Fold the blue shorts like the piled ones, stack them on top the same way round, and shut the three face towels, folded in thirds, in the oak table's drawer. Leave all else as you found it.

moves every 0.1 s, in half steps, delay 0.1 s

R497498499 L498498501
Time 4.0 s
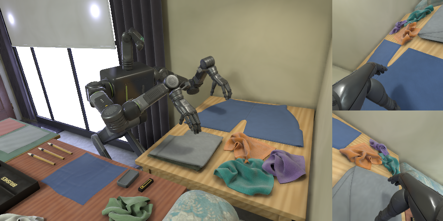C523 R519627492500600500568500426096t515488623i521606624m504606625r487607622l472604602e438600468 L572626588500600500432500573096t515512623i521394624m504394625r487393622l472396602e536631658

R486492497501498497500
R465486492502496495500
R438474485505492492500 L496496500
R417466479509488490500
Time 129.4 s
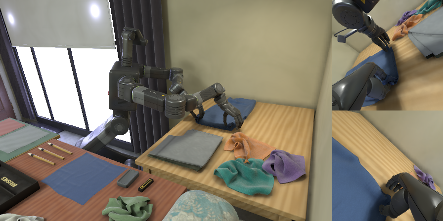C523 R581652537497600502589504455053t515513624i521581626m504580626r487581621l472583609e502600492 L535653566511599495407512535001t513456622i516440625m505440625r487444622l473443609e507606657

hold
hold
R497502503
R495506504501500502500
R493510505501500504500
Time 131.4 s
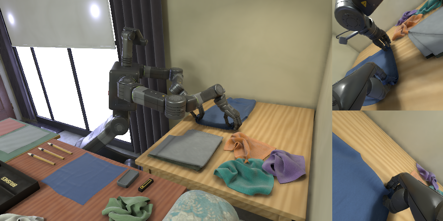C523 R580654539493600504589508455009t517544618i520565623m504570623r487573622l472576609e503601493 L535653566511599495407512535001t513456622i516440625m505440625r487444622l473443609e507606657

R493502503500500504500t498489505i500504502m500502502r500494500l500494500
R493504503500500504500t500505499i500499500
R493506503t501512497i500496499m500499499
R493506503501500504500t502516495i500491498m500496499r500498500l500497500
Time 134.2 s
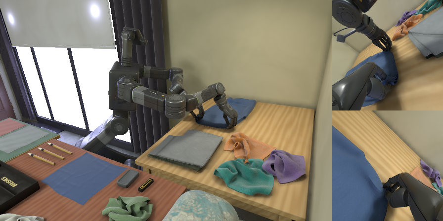C523 R576654541484598509588518456000t516554618i525561625m503556623r487555622l473557610e503600493 L535653566511599495407512535001t513456622i516440625m505440625r487444622l473443609e507606657

R497500499498500501500i496474489r500499500 L499490503
R497490499497500497500t505523485 L499484503
R498480501495498493500m502493498 L500478504
R501468504495498491500t505524484 L500472504
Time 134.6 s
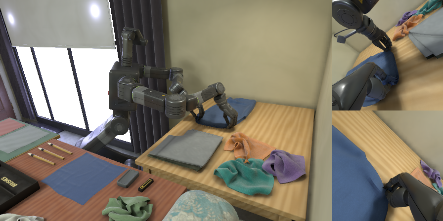C523 R576653541485598508588517456000t516554618i524562626m503556623r487554622l473556610e503600493 L535652566511599495407512535001t513456622i516440625m505440625r487444622l473443609e507605657

R503464507494498490500m501493497 L498470505
R503462507496498489500l500499500 L498470505
R503466507496496489500 L498472507e503478501
R502468506496498491500 L500472506
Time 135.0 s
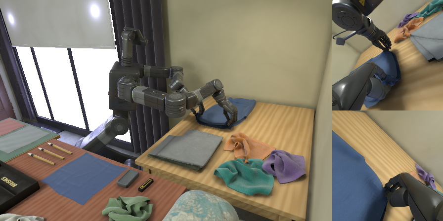C523 R577647541491600504590510457000t516554618i524562626m504556623r487554622l473556610e503598493 L535647567511599495407512535001t513456622i516440625m505440625r487444622l473443609e507603658

R502472506495498493500 L500476504
R501478504496498495500 L497482503
R499488503499498496500
hold
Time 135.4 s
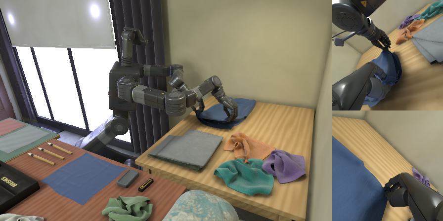C523 R578642542496600502591504458000t516554618i524562626m503556623r487554622l473555609e503596493 L535643568511599495407512535001t513456622i516440625m505440625r487444622l473443609e508600659

R498498501
hold
hold
R500486506499500498500 L502488506
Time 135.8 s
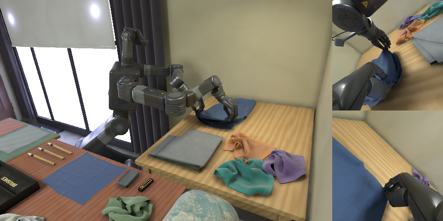C523 R578642542497600502591504459000t516554618i524562626m503556623r487554622l473555609e503596493 L535642568511599495407512535001t513456622i516440625m505440625r487444622l473443609e508600659

R505472513499498496500 L505472513500498500500
R511452524498494494500 L511454524500496500500
R514442531498492494500 L515444533499494498500
R516438537497492493500 L519440538501494497500
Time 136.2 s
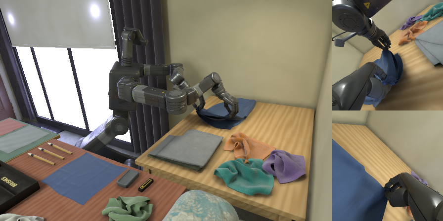C523 R580637545499600501592501461000t516554618i524562626m503556623r487554622l473555609e504595494 L537637570511599495407512533001t513456622i516440625m505440625r487444622l473443609e508597660

R519442538497492493500 L520442541499494498500
R520450540497490493500 L520450541499494498500
R522456541497490493500 L522456545499492498500e495474532
R524464546497490493500 L523462547501492497500
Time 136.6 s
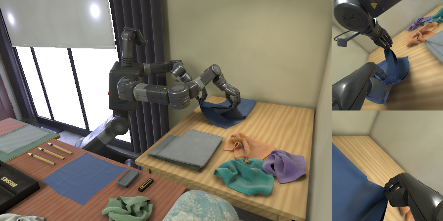C523 R585626553504600499594496467000t516554618i524562626m503556623r487554622l473555609e509590501 L542626579513599496405514529001t513456622i516440625m505440625r487444622l473443609e507591667

R525468548498490494500 L525466548499492498500
R526472550498488494500 L527470552499492498500
R527474552500488494500 L528472556499490498500
R528476556499488492500 L528472556501490497500
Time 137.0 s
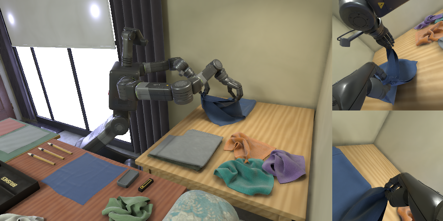C523 R590621561507600498596493474000t516554618i524562626m503556623r487554622l473555609e512588507 L547621587514599496404515524001t513456622i516440625m505440625r487444622l473443609e506589673

R531476557499490492500 L530476559501490497500
R531480559498490494500 L532480560499490498500
R533484562500490494500 L534484564499490498500e484494543
R529490557500490494500 L531488557499492498500
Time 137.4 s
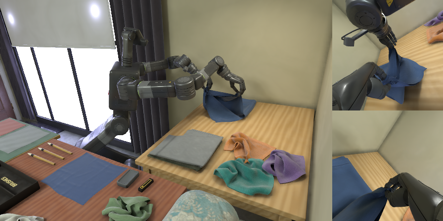C523 R597617573512599498598488481000t516554618i524562626m503556623r487554622l473555609e516586519 L554617600516599497403516517001t513456622i516440625m505440625r487444622l473443609e503588682

R524494546500492494500 L523492549501494497500
R512498525499494496500 L513498527
R504498511 L504498511
hold
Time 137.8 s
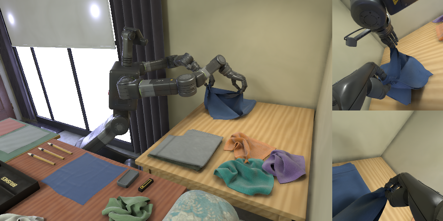C523 R601617579514599498598486485000t516554618i524562626m503556623r487554622l473555609e518585524 L558616606517599498403517515001t513456622i516440625m505440625r487444622l473443609e502587686

hold
L496496501
hold
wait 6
R505500513500498500500 L505500513500498500500
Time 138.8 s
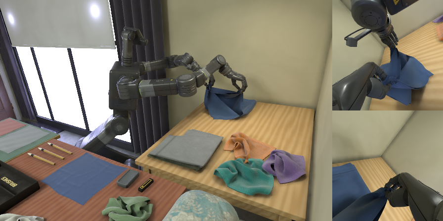C523 R601617579514599498598486485000t516554618i524562626m503556623r487554622l473555609e518585524 L558616606517599498403517515001t513456621i516440625m505440625r487444622l473443609e502587686

R515504527499494498500 L513504527500496500500
R524510544500490496500 L524512544499492503500
R528516551500490494500 L527516554499492503500
R530522555500488494500 L531520557501492502500
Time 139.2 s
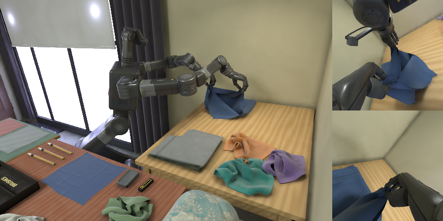C523 R604618585516599499598484490000t516554618i524562626m503556623r487554622l473555609e519586528 L561618612516599498402516512001t513456621i516440625m505440625r487444622l473443609e501588688

R529524553500488494500 L530522555501492502500
R528526549500488494500 L527528552501490502500e489512521
R524528546500488494500 L525528548501490502500
R523532543500488494500 L522532545501492502500
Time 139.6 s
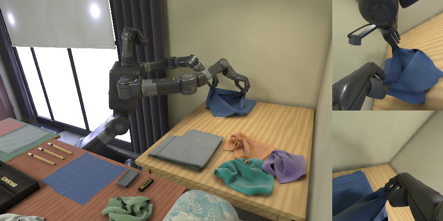C523 R611624596519598500598481498000t516554618i524562626m503556623r487554622l473555609e521589541 L568623623514599499401514506001t512456621i516440625m505440625r487443622l473443609e498592694

R522532539500490494500 L523534543501494502500
R520538535500492494500 L520540540501494502500
R518542536500492496500i495473488 L519542538501492502500
R518546534502492495500 L518548536501492504500
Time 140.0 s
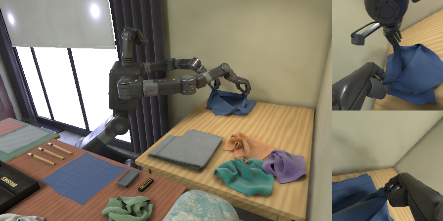C523 R615631603522598500597478504000t516554618i524562626m503556623r487554622l473555609e521592548 L572630630513599500401513502001t512456621i516440625m505439625r487443622l473443609e497595696

R516548530502494495500 L518552534501494502500
R515552527500494496500 L517556532501494502500
R512556525500492496500 L513560529501494502500e495524504
R510548520 L511552524501494502500
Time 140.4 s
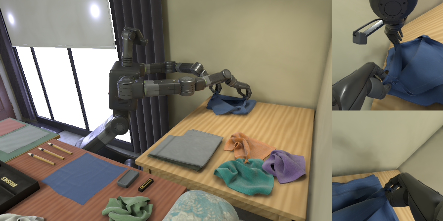C523 R619642610524597502596475509000t516554618i524562626m503556623r487554622l473555609e519598560 L576642637511599500401511498001t512456621i516440625m505439625r487444622l473443609e495601698

R507538512500496496500 L508540516501496502500
R501518508m501492496 L502524510
L498510505500498500500
R495498498 L496500501
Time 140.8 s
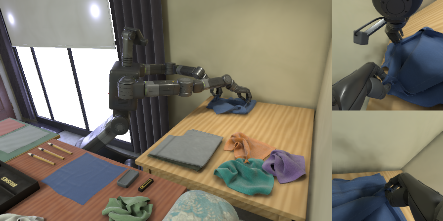C523 R621648612526597503596474511000t516554618i524562626m503556623r487554622l473555609e517601566 L578648639511599501401511496001t512456621i516440625m505439625r487444622l473443609e495603698

hold
hold
hold
R492482495501502502500 L492484497500500500500
R489468489 L490470491500502500500
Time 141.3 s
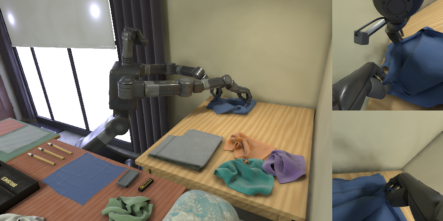C523 R621648612526596503596474511000t516554618i524562626m503556623r487554622l473555609e517601566 L578648639511599501401511496001t512456621i516440625m505439625r487444622l473443609e495603698

R486448480500506504500 L485450482499506498500
R480442471498508505500 L482442475499508498500
R476436466500508506500 L478438470501508497500
R475440464500508506500 L476442466501508497500e508470493
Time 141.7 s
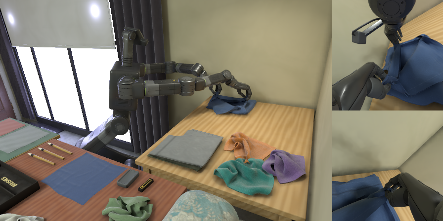C523 R619639608523597501597477507000t516554618i524562626m503556623r487554622l473555609e519597559 L575639636512599500401512500001t512456621i516440625m505439625r487444622l473443609e495600698

R477444462500508506500 L475448463501508497500
R478452459498510507500 L476454460499508498500
R477456457498510507500 L475458458500510500500
R474458454501510508500 L472462455500510500500
